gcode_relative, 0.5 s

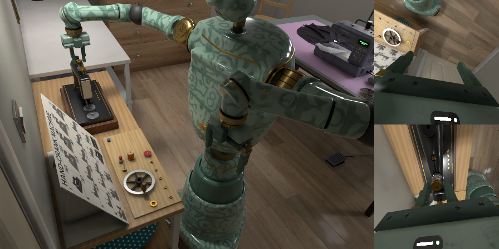R 374 -625 291, 2 1 -100, -99 14 -1, 33. L 338 258 381, 0 0 -100, 0 100 0, 110. Base. Camera 802 599 940, -53 -57 -63, -77 64 7

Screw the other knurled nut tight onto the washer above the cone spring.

T1 G91 G1 X-0.1 Y-0.6 Z0.5 A-0.9 B0.3 C59.0 S33.2
